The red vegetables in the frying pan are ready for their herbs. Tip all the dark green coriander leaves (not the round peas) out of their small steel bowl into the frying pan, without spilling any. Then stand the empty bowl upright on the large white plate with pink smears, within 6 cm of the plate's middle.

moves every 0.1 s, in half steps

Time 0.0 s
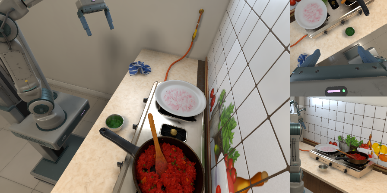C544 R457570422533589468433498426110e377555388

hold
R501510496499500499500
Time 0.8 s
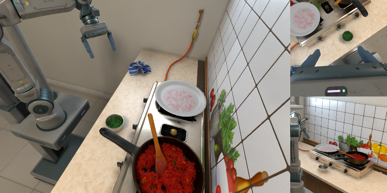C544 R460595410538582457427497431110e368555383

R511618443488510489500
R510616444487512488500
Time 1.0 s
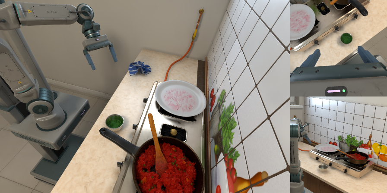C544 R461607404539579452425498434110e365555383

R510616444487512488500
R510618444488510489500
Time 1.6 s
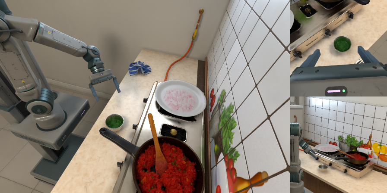C544 R464643386541567438417499444110e374555386

R507598453490510491500
R505576464493506493500
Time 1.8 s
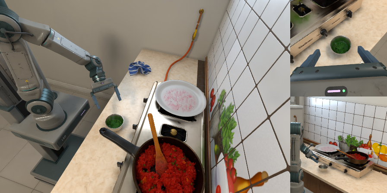C544 R465652382541563434415499447110e382555389

R504550474494504495500
R501526487
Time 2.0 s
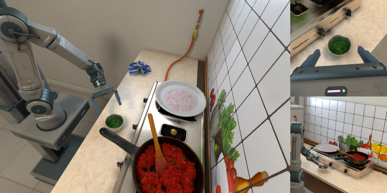C544 R465656380541561433415500447110e387556390

R501510496
hold
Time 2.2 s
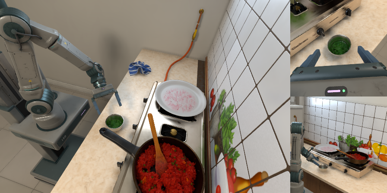C544 R465657379542561432415500448110e389556391

hold
hold
R508510488
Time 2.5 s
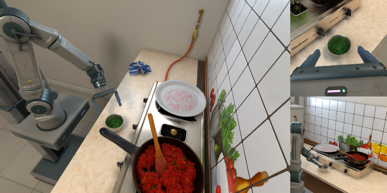C544 R465657379542561432415500448110e389556391

R516522477
R525534463500502500500
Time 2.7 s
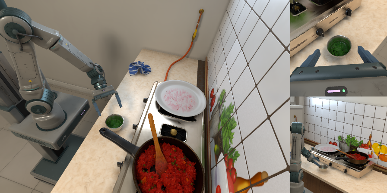C544 R466659377542561432415500448110e391556391

R527540457
R527540457
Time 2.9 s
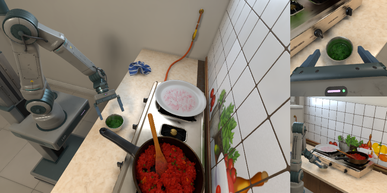C544 R469663373541561432414500448110e396557391

R524534465
R517524475
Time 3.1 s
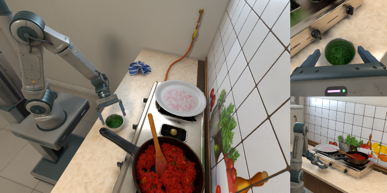C544 R472667369541561432414500448110e401559391

R512514484
R505506491
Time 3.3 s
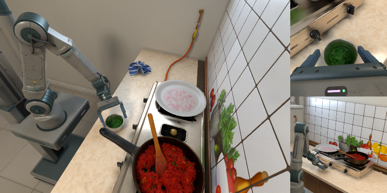C544 R473668367541561432414500448110e403559391

hold
hold
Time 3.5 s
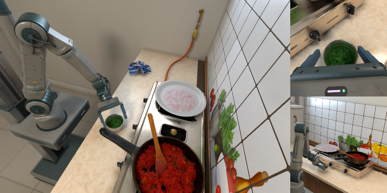C544 R473669367541561432414500448110e403559391

R500500500500500500460
R500500500500500500460
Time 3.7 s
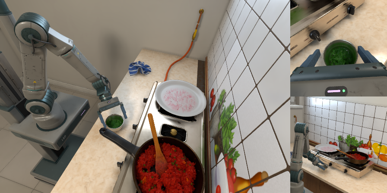C544 R473669367541561432414500448096e403559391

R500500500500500500460
R500500500500500500490
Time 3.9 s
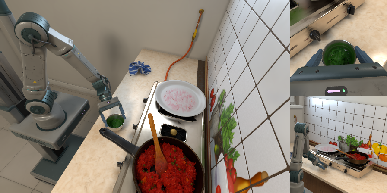C544 R473669367541561432414500448092e403559391

R500500500500500500490
R500500500500500500490
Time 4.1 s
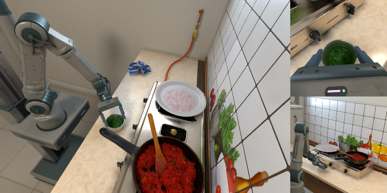C544 R473669367541561432414500448092e404559391

hold
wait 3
R500490497
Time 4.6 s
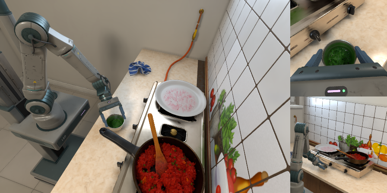C544 R473669367541561432414500448092e404559391

R500478492
R499452483
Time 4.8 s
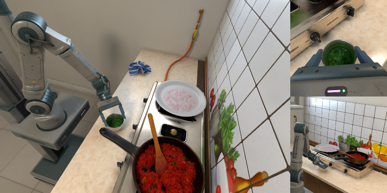C544 R473666366541561432414500448092e402559391

R500428476500498500500
R501406469500496500500
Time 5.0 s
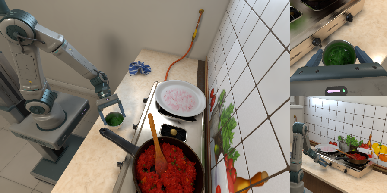C544 R473658364542561433415500448092e395557389

R501394463499494499500
R501388460499494499500
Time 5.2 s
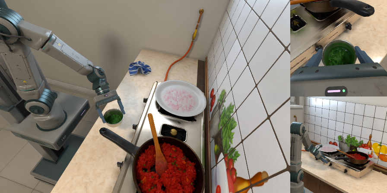C544 R473647360543561433416500446092e384555387

R503386457499492499500
R512390454500490500500
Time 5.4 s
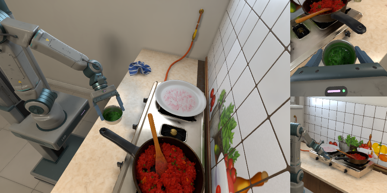C544 R474639357545561434417500444092e375555385

R521398449500490500500
R538410440499486499500
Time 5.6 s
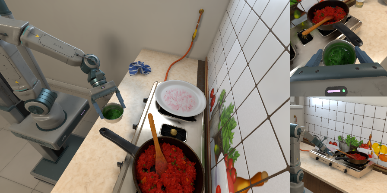C544 R477626350548561437420500440092e369555384

R555424433499484499500
R571444427499480499500
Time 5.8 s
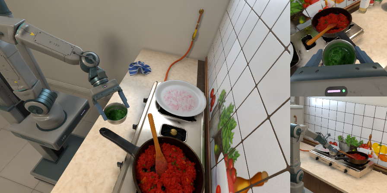C544 R483619343552561440424501435093e368555384

R582464426499480501500
R590480427497478500500
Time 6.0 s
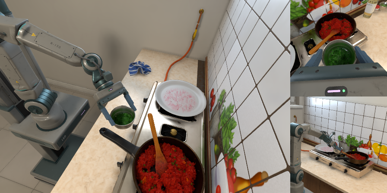C544 R491615336555561444429500430093e374555383

R594490428499478499500
R594498428500478497500
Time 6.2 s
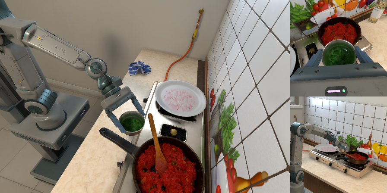C544 R501615329560561448434500425093e382555383

R594500428503482497500
R590502427507488493500
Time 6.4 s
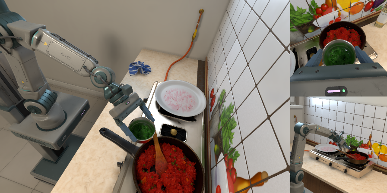C544 R510615322563561452439502421093e391556381

R587500425512496487500
R581502422519504479500
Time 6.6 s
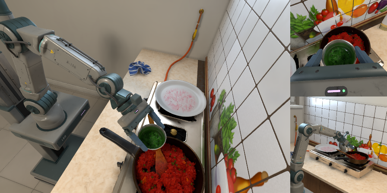C544 R517615316566560455440507421093e400558378

R577502421524510476500
R568502424528516474500
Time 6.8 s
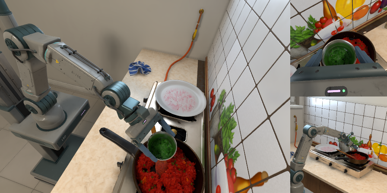C544 R526614306570558458437521425093e407561372

R560500430528518474500
R545502449523514480500
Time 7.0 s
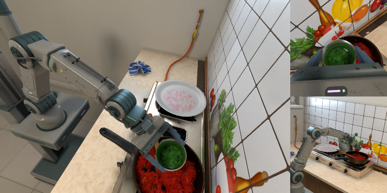C544 R532614299572556459435533432093e413565366

R528502469515510486500
R512500487508504494500
